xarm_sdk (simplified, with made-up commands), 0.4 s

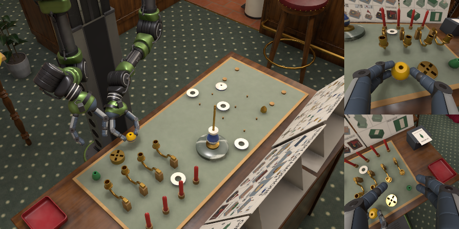R 446 -397 239, 53 -23 -82, -40 -92 0, 60, tips 0 -39 145, 12 38 147, -12 38 147. L 406 -230 72, 82 -18 -54, -21 -98 0, 33, tips 0 25 145, 12 -23 146, -12 -28 147. Base. Camera 1182 -725 1112, -50 48 -72, 72 70 -4
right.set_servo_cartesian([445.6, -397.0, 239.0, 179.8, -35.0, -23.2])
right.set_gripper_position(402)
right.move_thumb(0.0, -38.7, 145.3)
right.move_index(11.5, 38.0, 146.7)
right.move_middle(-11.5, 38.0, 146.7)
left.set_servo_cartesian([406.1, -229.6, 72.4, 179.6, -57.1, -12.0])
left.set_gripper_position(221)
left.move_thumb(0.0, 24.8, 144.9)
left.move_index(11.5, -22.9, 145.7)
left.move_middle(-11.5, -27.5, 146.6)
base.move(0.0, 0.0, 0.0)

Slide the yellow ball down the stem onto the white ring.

right.set_servo_cartesian([445.6, -397.0, 238.8, 179.7, -35.1, -23.2])
right.move_thumb(0.0, -38.9, 145.3)
right.move_index(11.5, 38.3, 146.7)
right.move_middle(-11.5, 38.3, 146.7)
left.set_servo_cartesian([474.0, -186.5, 151.5, 180.2, -57.3, -2.8])
left.set_gripper_position(119)
left.move_thumb(0.0, 11.2, 140.8)
left.move_index(11.5, -15.4, 144.2)
left.move_middle(-11.5, -13.0, 143.1)
